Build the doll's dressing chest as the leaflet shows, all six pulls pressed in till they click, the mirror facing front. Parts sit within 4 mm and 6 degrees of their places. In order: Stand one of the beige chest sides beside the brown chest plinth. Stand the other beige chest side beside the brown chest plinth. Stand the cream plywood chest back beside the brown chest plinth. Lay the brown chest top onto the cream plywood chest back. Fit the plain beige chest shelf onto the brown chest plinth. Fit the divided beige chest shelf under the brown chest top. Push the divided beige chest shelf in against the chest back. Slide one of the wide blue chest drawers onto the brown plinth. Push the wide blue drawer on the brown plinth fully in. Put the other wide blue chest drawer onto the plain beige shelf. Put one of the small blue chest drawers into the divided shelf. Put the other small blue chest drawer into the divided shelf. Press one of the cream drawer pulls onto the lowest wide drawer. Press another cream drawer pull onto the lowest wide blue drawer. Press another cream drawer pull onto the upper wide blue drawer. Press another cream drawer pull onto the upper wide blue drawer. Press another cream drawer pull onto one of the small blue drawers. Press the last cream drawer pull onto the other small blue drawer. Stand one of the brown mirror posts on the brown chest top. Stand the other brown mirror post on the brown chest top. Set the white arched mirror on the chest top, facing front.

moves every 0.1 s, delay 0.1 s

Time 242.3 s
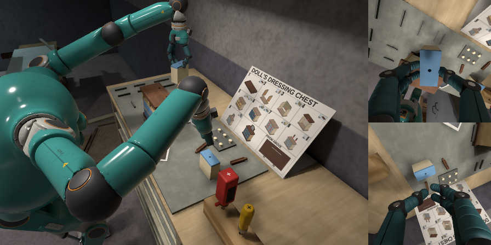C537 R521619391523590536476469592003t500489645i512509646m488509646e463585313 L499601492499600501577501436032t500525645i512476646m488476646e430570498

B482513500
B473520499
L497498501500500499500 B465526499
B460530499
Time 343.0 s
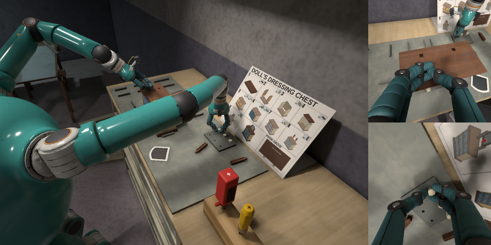C537 R542662455506600500600494493003t500490645i512512646m488507646e501591391 L464624482571569514519500402000t500503643i512499645m488501644e353564493

R500492500
R500483500500499499500
R500475500500495498500
R500467500499486496500e499480494
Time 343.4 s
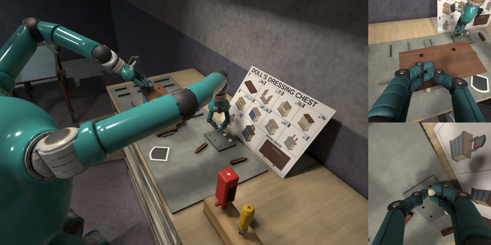C537 R542655455508600501600492496003t500490645i512512646m488507646e501588390 L464624482571569514519500402000t500503643i512499645m488501644e353564493

R500462500498476493500e498475490
R499457500498469490500e499472483
R499455498497465488500e501475482
R500451499495464487500e498475482 L500501500
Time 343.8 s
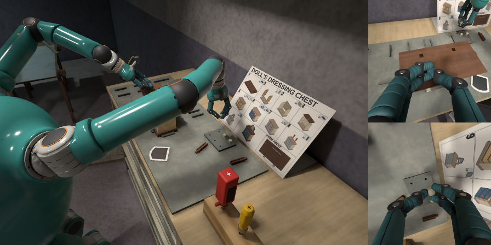C537 R542637455521598504590479538003t500490645i512512646m488507646e501577384 L464624482571569514519500402000t500503643i512499645m488501644e353564493

R499452500494464487500e497478484
R497454500493464487500e496478485
R495457499491464486500m500498499
R488464500489465485500
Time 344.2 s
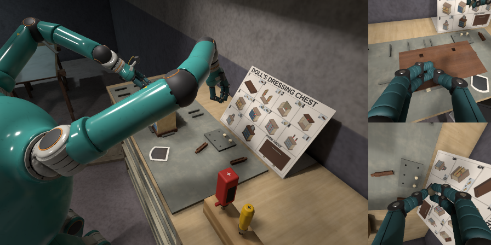C537 R541617455537592511552470580003t500490645i512512646m488507646e500567377 L464624482571569514519500402000t500503643i512499645m488501644e353564493

R479473500488466484500
R468484500487467484500
R459492501485468483500
R454498501484469483500e494487496
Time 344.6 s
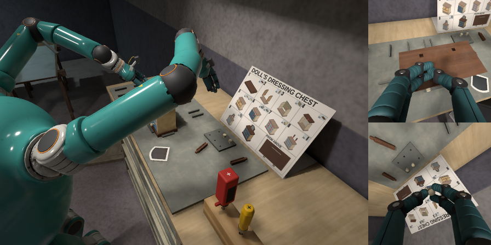C537 R528609455553583516500481598003t500490645i512512646m488507646e499563371 L464624482571569514519500402000t500503643i512499645m488501644e353564493

R452500501483470483500
R450501501482471482500
R451502500480472482500
R451501501479473481500i500491496
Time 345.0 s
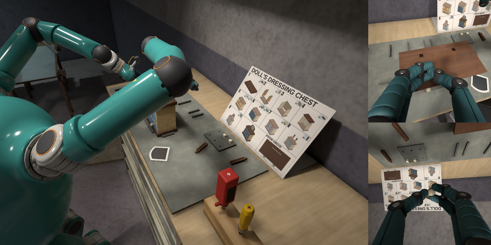C537 R508609455566572521456513589003t500490645i512512646m488507646e495557373 L464624482571569514519500402000t500503643i512499645m488501644e353564493

R451501501478474481500e481483523
R451501501477476480500e476481527
R451501501477477480500e472482531
R451502501476478480500e467484535
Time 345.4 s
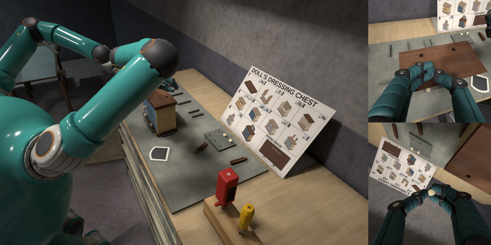C537 R487609455577558526439555557003t500490645i512512646m488507646e485550384 L464624482571569514519500402000t500503643i512499645m488501644e353564493

R451501501475480479500e462485536
R451502500473481478500e456487538
R452503500473482478500
R458508501473484478500
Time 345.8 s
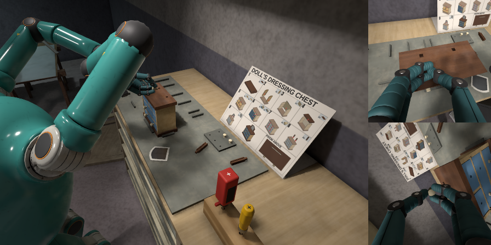C537 R466609455585542531452587512003t500490645i512512646m488507646e467544400 L464624482571569514519500402000t500503643i512499645m488501644e353564493

R466516501472485478500m500499500 L500500500
R477527500472487478500
R488538500471488477500e462522536 L501501500
R495545501471490477500
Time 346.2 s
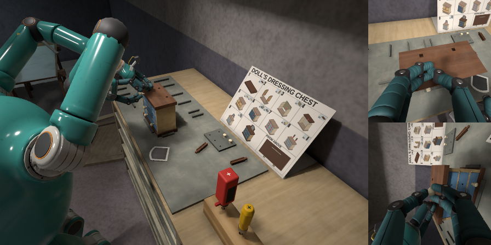C537 R456620455590526534486593466003t500490645i512512646m488507646e450550416 L464624482571570514519500402000t500503643i512499645m488501644e353564493

R498549500471492477500
R500550500470493476500e456540532
R501548500471494477500e453541526
R503541502475496480500
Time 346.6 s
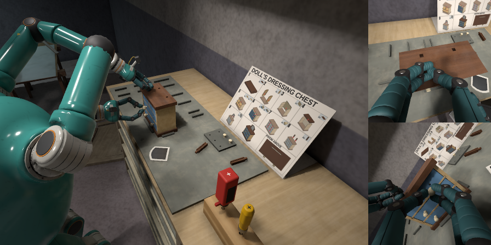C537 R456640456593509536521568430003t500490645i512511646m488507646e432567430 L464624482571570514519500402000t500503643i512499645m488501644e353564493

R508532504481497485500
R512518506489499492500
R513506506 L500500500
R509500504
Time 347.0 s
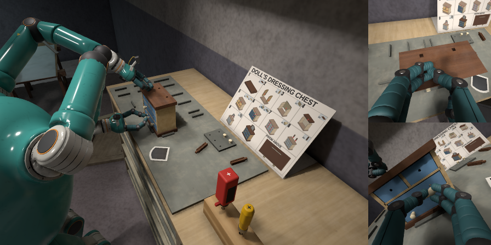C537 R460648458593502536531550419003t500490645i512511646m488508646e429577433 L464624482571570514519500402000t500503643i512499645m488501644e353564493

R504500502 L500501500
hold
R500500500500499500500
hold
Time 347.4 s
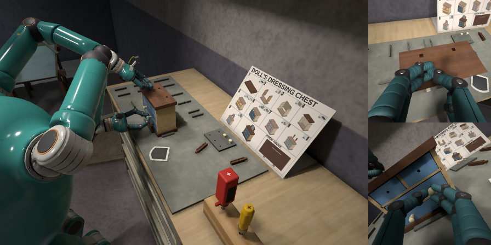C537 R461648458593502537531550419003t500490645i512511646m488508646e430577433 L464624482571569514519500402000t500503643i512499645m488501644e353564493

hold
hold
R500499500
R500499500500500501500
R500499500499500502500
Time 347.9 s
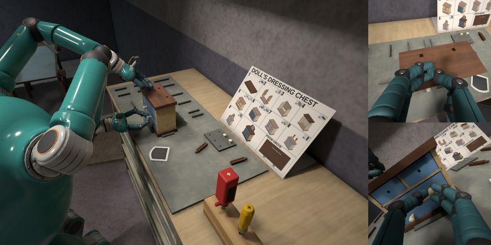C537 R461648458593503537531550419003t500490645i512511646m488508646e430576433 L464624482571569514519500402000t500503643i512499645m488501644e353564493

hold
hold
R501500500
R503500501
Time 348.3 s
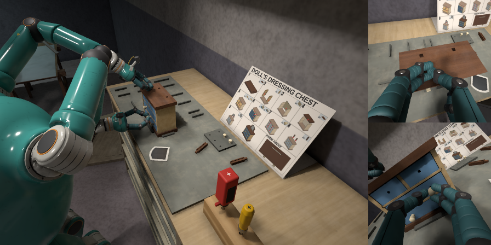C537 R461648458593504537530550419003t500490645i512511646m488508646e431575433 L464624482571569514519500402000t500503643i512499645m488501644e353564493

R503500502
R503501502
R504500502
R504500502
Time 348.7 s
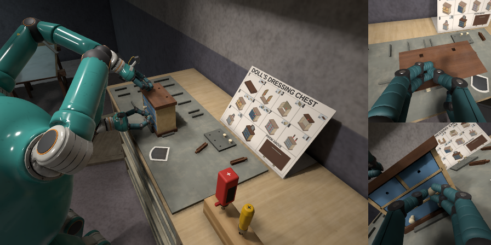C537 R463648459593504537530550419003t500490645i512511646m488508646e431575433 L464624482571569514519500402000t500503643i512499645m488501644e353564493

R504500502
R504500502
R500500500
hold
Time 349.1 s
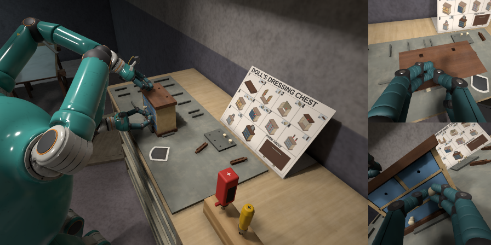C537 R463648459593504537530550419003t500490644i512511646m488508646e432575433 L464624482571569514519501402000t500503643i512499645m488501644e353564493

hold
hold
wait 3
R502500501
R504500502
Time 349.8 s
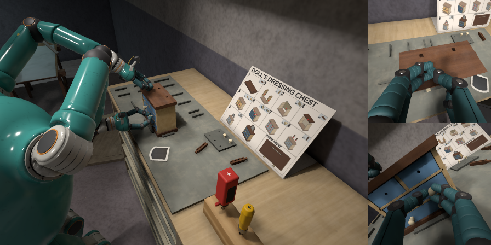C537 R463648459593504537530550419003t500490644i512511646m488508646e432575433 L464624482571569514519500402000t500503643i512499645m488501644e353564493

R505500503
R505500502
hold
R502500501
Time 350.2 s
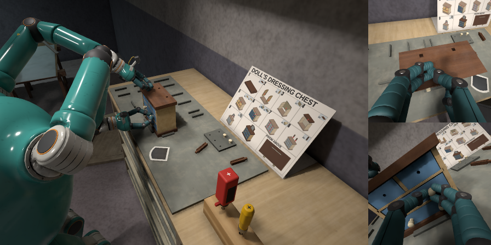C537 R465648460593504537530550419003t500490644i512511646m488508646e433575433 L464624482571569514519500402000t500503643i512499645m488501644e353564493

R500500500
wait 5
Rt500503499i500495498m500499500
Rt500501500i500499500m500499500
Rt500499500i500501500m500501500
Rt500497500i500503500m500503500
Rt500496500i500504500m500504500
Rt500492500i500507500m500511500
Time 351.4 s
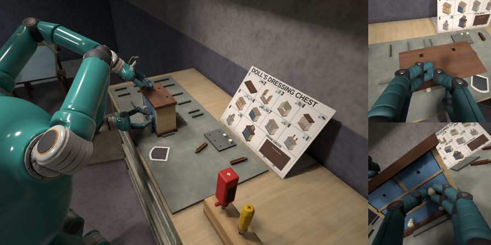C537 R464648460593504537530550419008t500488644i512515646m488510646e432575433 L464624482571569514519500402000t500503643i512499645m488501644e353564493

Rt500489501i500509500m500513500
Rt500488501i500505500
Rt500489501i500502500m500505500
Rt500491501m500501500
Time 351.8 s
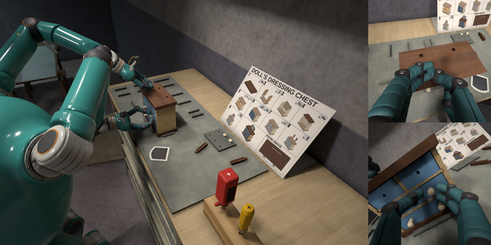C537 R464648460593504537530550419027t500478644i512522646m488522646e432575433 L464624482571569514519501402000t500503643i512499645m488501644e353564493

R498500500m500499500
R492500497
R488499489503501503500t500502501i500498500m500498500
R488498479508502509500t500504500
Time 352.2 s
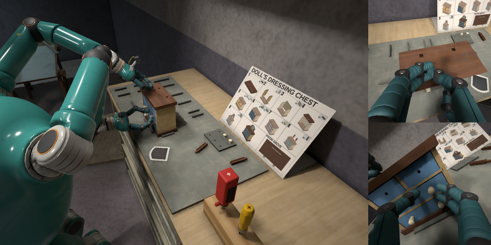C537 R461648458593505537529552420032t500473645i512521646m488521646e431575433 L464624482571569514519500402000t500503643i512499645m488501644e353564493

R493496471514504516500t500505500i500499500
R502494465520506522500t500501500
R510493463523507526500t500504498i500497499m500497499
R515493465525508527500t500501500i500499500m500500501
